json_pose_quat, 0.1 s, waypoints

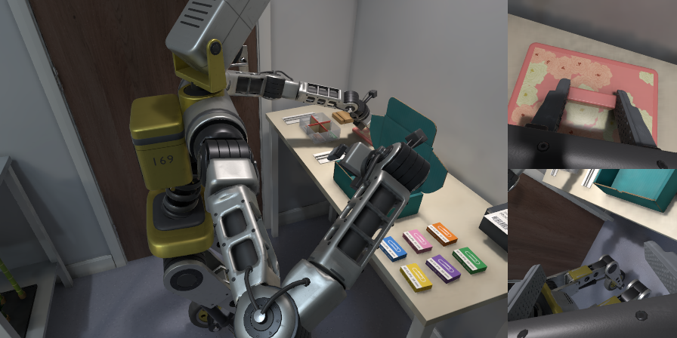R 317 -234 286, 14 78 -61, 69 -52 -51, 110. L 719 307 31, 69 9 -72, 13 -99 0, 49. Base. Camera -12 -759 720, 17 80 -58, 97 -24 -4
{"right": {"position": [0.317, -0.234, 0.286], "rotation": [0.382, -0.843, -0.306, -0.220], "gripper": 0.110}, "left": {"position": [0.719, 0.307, 0.031], "rotation": [0.024, -0.926, -0.060, -0.372], "gripper": 0.049}, "base": [0.000, 0.000, 0.000]}

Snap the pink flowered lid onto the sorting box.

{"right": {"position": [0.317, -0.233, 0.285]}, "left": {"position": [0.713, 0.320, 0.075], "rotation": [0.024, -0.926, -0.058, -0.373], "gripper": 0.039}}
